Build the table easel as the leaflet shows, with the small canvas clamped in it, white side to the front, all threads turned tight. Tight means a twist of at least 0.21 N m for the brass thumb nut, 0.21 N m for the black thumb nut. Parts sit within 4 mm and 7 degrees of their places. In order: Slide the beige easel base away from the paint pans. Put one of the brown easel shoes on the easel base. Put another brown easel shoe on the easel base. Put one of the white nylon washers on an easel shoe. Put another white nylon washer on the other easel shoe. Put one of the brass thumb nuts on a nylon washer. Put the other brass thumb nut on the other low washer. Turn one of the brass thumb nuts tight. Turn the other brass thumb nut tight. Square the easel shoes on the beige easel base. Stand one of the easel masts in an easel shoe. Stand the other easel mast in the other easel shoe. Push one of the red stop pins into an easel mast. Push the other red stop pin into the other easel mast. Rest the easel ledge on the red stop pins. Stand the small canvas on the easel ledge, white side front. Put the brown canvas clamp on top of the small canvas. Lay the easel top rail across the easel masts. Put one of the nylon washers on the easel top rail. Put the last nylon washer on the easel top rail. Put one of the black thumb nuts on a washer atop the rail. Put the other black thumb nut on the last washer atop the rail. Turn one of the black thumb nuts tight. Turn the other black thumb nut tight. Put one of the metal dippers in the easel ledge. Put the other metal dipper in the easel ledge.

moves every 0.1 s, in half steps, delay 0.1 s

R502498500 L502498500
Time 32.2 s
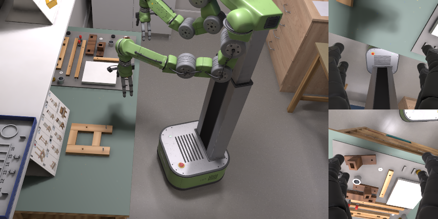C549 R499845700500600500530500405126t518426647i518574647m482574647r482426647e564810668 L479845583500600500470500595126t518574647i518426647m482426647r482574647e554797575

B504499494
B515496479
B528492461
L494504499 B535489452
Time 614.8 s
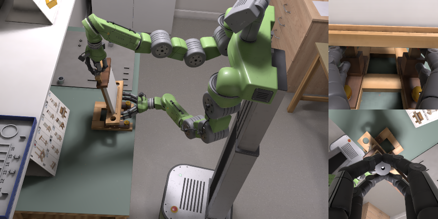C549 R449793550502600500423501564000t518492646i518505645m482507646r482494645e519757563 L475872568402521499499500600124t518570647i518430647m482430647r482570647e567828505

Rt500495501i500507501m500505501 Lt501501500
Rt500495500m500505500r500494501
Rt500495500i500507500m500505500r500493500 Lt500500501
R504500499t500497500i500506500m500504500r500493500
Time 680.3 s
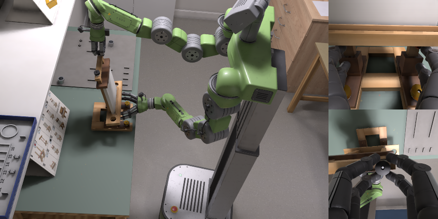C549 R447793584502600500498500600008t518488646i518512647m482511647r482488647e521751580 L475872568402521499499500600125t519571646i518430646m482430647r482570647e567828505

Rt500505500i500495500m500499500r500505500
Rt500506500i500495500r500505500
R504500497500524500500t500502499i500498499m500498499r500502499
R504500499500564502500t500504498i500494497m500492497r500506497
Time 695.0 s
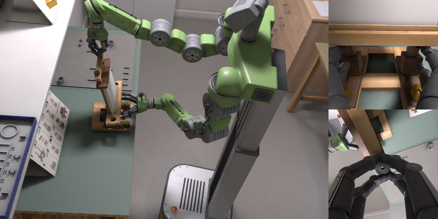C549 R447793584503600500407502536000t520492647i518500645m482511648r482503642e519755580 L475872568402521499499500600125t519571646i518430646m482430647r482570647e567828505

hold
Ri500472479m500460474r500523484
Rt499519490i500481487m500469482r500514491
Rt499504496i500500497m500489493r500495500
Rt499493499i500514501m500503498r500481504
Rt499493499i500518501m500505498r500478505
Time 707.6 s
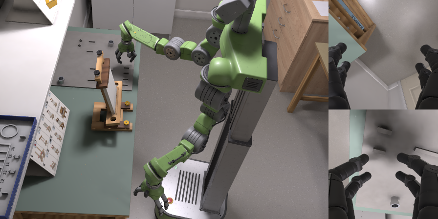C549 R473875669496599512404500471046t518469647i518531647m482531647r482469646e541808622 L517859429500600500579500438124t519571646i518430647m482430647r482570647e562823487

B540448500
B539449500
B536452500
B531458500
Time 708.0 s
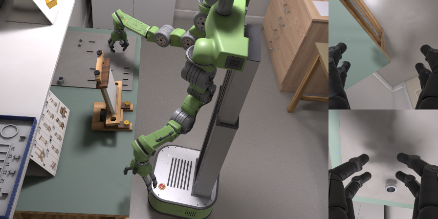C549 R460875694497599512404500471046t518469647i518531647m482531647r482469646e528808647 L504859454500600500579500438124t519571646i518430647m482430647r482570647e549823511

B526466500
B520474500
B512483500
hold
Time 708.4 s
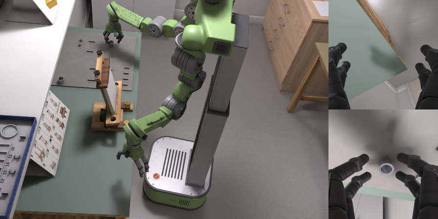C549 R451876712497599511404500471046t518469647i518531647m482531647r482469646e520808664 L496859472500600499579499438124t519571646i518430647m482430647r482570647e541823528

hold
hold
hold
hold
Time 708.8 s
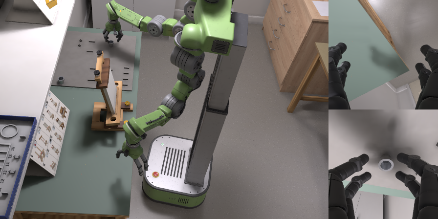C549 R451874712496599512404500471046t518469647i518531647m482531647r482469646e519808665 L496859472500600500579500438124t519571646i518430647m482430647r482570647e540823530

hold
hold
hold
hold
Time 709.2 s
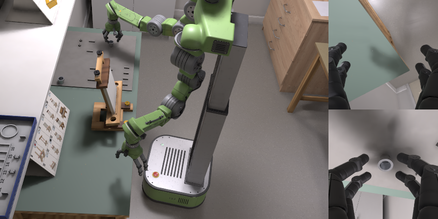C549 R450875713497599512404500471046t518469647i518531647m482531647r482469646e519808665 L495859473500600500579500438124t519571646i518430647m482430647r482570647e540823530

hold
hold
R496498501
R492498501500498500500
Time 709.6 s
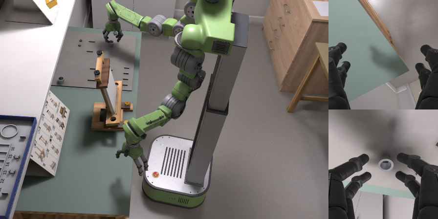C549 R451875712496599512404500471046t518469647i518531647m482531647r482469646e519808665 L495859473500600500579500438124t519571646i518430647m482430647r482570647e540823530

hold
hold
hold
hold
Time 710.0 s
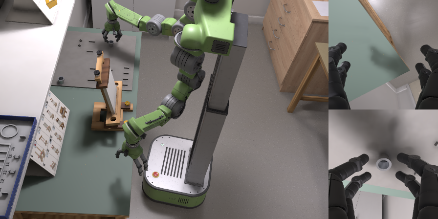C549 R449875713497599512405500470046t518469647i518531647m482531647r482469646e518807666 L495859473500600500579500438124t519571646i518430647m482430647r482570647e540823530

hold
R499514506
R497528509
R499540506498500502500
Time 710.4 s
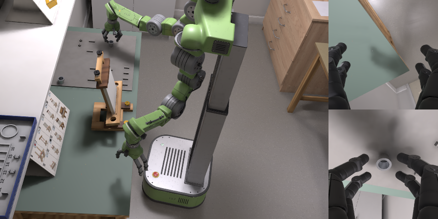C549 R449876713496599512405500470046t518469647i518531647m482531647r482469646e518807666 L495859473500600500579500438124t519571646i518430647m482430647r482570647e540823530

R499540504
R502536502
R502526500
hold
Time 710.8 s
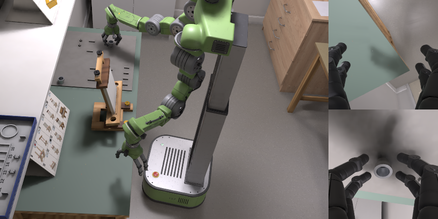C549 R449884714496599511405499470046t518469647i518531647m482531647r482469646e516808668 L495859473500600500579500438124t519571646i518430647m482430647r482570647e540823530

R502502500
hold
Rt500503500i500497500m500497500r500502500
Rt500505500i500495500m500495500r500505500
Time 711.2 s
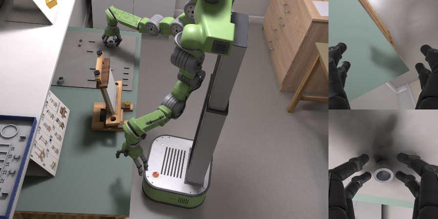C549 R449886714496599511405499470046t518469647i518531647m482531647r482469646e516809668 L495859473500600500579500438124t519571646i518430647m482430647r482570647e540823530

Ri500495500m500495500
Rt500505500i500495500m500495500r500505500
Rt500505500i500495500m500495500r500505500
Rt500502500i500499500m500499500r500501500
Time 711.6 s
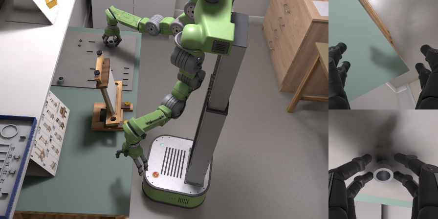C549 R449886714495599511405499470035t518475647i518526647m482526647r482474646e517809668 L495859473500600500579500438124t519571646i518430647m482430647r482570647e540823530

Rt500503499i500495498m500494498r500505499
Rt500506498i500489497m500487496r500512497
Rt500510496i500483494m500481493r500518494
Rt500509497i500485495m500481494r500519494
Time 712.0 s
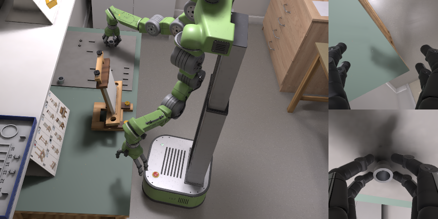C549 R449886714495599511405499470022t518480645i518518645m482524646r482475647e517809668 L495859473500600500579500438124t519571646i518430647m482430647r482570647e540823530

Rt500504498i500493497m500484494r500516494
Rt500493504i500512505m500499501r500503501
hold
Rt500493503m500498501r500504501
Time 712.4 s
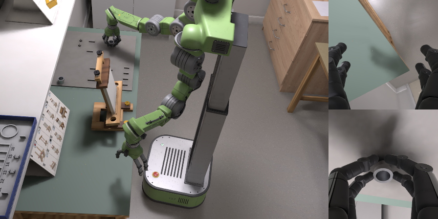C549 R449886714495599511405499470014t518483645i518513644m482524647r482475647e517809668 L495859473500600500579500438124t519571646i518430647m482430647r482570647e540823530

Rr500505499
Rm500495499r500506499
hold
Rm500494499r500506499
R502502500m500494498r500506498
Rm500493498r500507498
hold
Rm500492498r500508498
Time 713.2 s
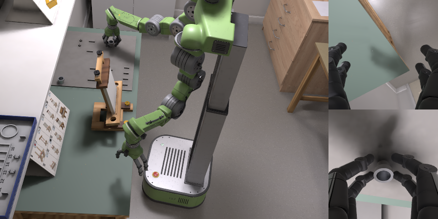C549 R449886714495599511405499470027t518478647i518521647m482525647r482476647e516809668 L495859473500600500579500438124t519571646i518430647m482430647r482570647e540823530

hold
R502490500m500491498r500508497
R502474500r500509497
R503454491500488498500
R506442475499468494500m500490497
R509440452498450490500m500489497r500510497
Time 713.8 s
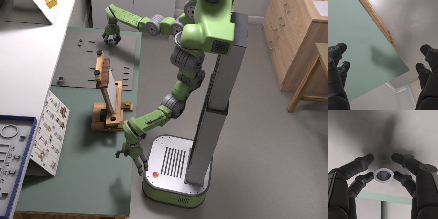C549 R449881714496599511406500467027t518478647i518521647m482525647r482476647e517809667 L495859473500600500579500438124t519571646i518430647m482430647r482570647e540823530

R512444433496438488500
R514450419496432488500m500489497
R515454413494430487500m500488497r500511497
R516460408492430487500e514478463 Le500502500
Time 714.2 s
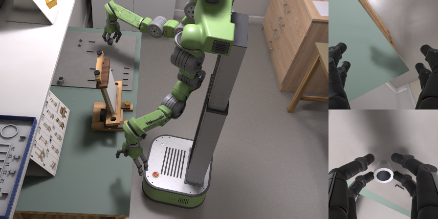C549 R451870701498600509427505432027t518478647i518521647m482524647r482476647e521807660 L495859473500600500579500438124t519571646i518430647m482430647r482570647e540823530

R516462406492430489500m500487496
R517464402492428489500r500512497
R517466400491428491500
R516466398489428492500m500486496
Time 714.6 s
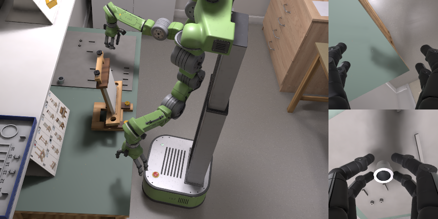C549 R454862681503600505470505405027t518478647i518521647m482524647r482476647e525804652 L495859473500600500579500438124t519571646i518430647m482430647r482570647e540823530

R518470398489430492500r500513497
R518472396489430492500m500486496r500513496
R516472396489428494500m500486496r500514496
R516474396487428494500m500485496
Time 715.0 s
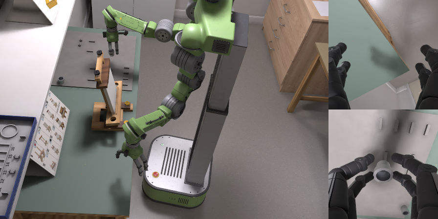C549 R458855660507600500521499402027t518478647i518521647m482524647r482476647e529800645 L495859473500600500579500438124t519571646i518430647m482430647r482570647e540823530

R516476396485430494500r500515496
R516478396485432496500e502492471
R514480397486430498500m500485495e500498472
R515484401484430499500r500516495
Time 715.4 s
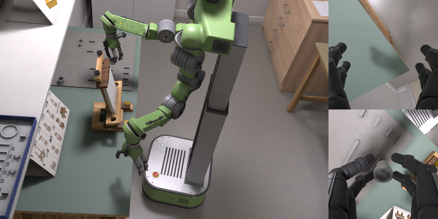C549 R461850638512599496566489426027t518478647i518521647m482524647r482476647e530796638 L495859473500600500579500438124t519571646i518430647m482430647r482570647e540823530

R513488401484432499500m500484495e494494473
R511492403484432499500r500517495e489498471
R510498407482432499500e487496472
R506504420484442501500e486496476
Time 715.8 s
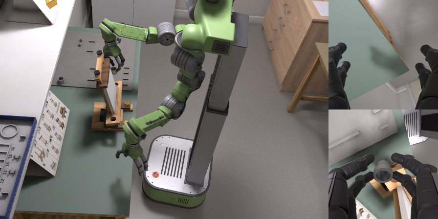C549 R463848616516598493593483469027t518478647i518521647m482523647r482476647e529796632 L495859473500600500579500438124t519571646i518430647m482430647r482570647e540823530

R503512439486458502500m500483495r500518494e489498480
R502512461492474501500e492498487
Rm500483494r500519494e495500495
hold
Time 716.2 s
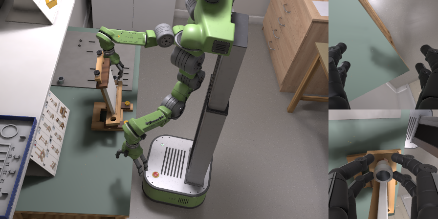C549 R464850602519598490598481503027t518478647i518521647m482523647r482476647e527795628 L495860472500600500579500438124t519571646i518430647m482430647r482570647e540823530

Rm500482494
R502498502498500500500r500519494
Rr500520493
hold
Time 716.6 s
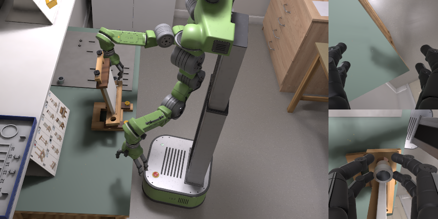C549 R464850602519598489598482504027t518478647i518521647m482523647r482476647e527795628 L495859473500600500579500438124t519571646i518430647m482430647r482570647e540823530

Rm500481494
Rr500521493
R503498504m500481493
hold
R503498504
Rm500480493r500522492
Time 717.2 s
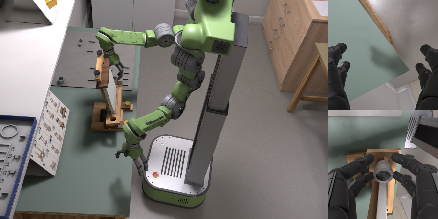C549 R464850602519598489598482504027t518478647i518521647m482523647r482476647e527795628 L495859473500600500579500438124t519571646i518430647m482430647r482570647e540823530

hold
R502500502
R504510501r500523492
R506518499502502502500m500479493
R506518499
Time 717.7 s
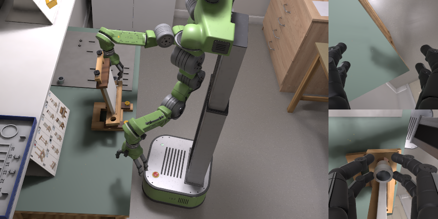C549 R464851602519598489598482504027t518478647i518521647m482523647r482476647e527795628 L495859473500600500579500438124t519571646i518430647m482430647r482570647e540823530

R504514501m500479492
R504514501r500524491
R506518501m500478492
R506520501
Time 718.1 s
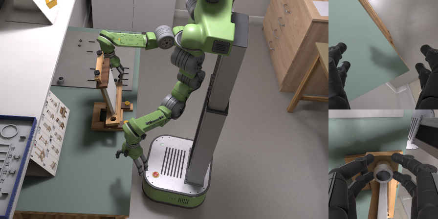C549 R464855602518598490598482503027t518478647i518521647m482523647r482476647e528798628 L495859473500600500579500438124t519571646i518430647m482430647r482570647e540823530

R507522505
R505510503r500524491
Rm500477492
Rr500525491
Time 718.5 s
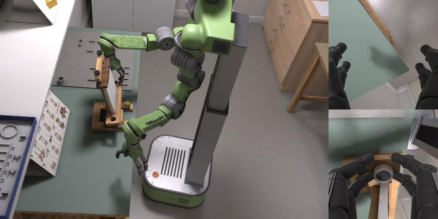C549 R465858602518598490598482503027t518478647i518521647m482524647r482477647e529800628 L495859473500600500579500438124t519571646i518430647m482430647r482570647e540823530

hold
Rt500497500i500503500m500479492r500522492
Rt500491500i500509500m500485494r500516494
Rt500488500i500513500m500491495r500510495
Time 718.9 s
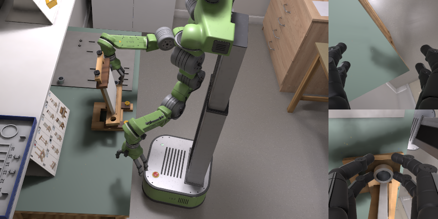C549 R465858602518598490598482503028t518478647i518522647m482524647r482477647e529800628 L495859472500600500579500438124t519571646i518430647m482430647r482570647e540823530

Rm500493495r500508495
Rm500495496r500506496
Rm500496497r500505497
Rm500498499r500503498
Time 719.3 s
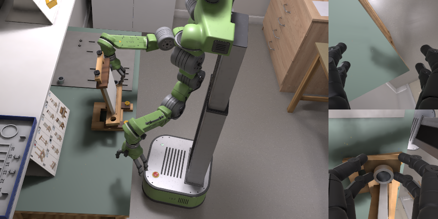C549 R465858602518598490598482503052t518466647i518534647m482525644r482476645e529800628 L495859473500600500579500438124t519571646i518430647m482430647r482570647e540823530

Rm500500499r500501499
Rm500501501r500499500
Rm500503501r500497501
Rm500504502r500496502
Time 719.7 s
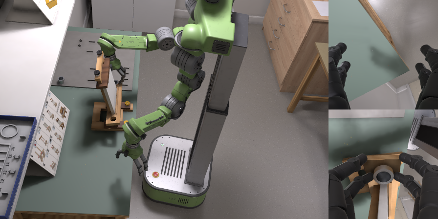C549 R465858602518598490598482503053t518466647i518535647m482526644r482475644e529800628 L495859473500600500579500438124t519571646i518430647m482430647r482570647e540823530

Rm500506502r500494502
Rm500506502r500493502
Rm500505501r500494501
hold
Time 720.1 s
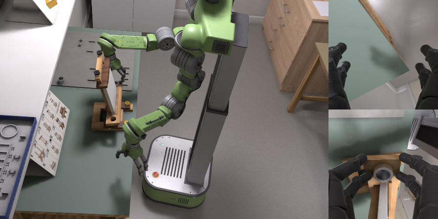C549 R465858602518598490598482503053t518466647i518535647m482531646r482469646e529800628 L495859473500600500579500438124t519571646i518430647m482430647r482570647e540823530

hold
hold
R500484502
R498470500
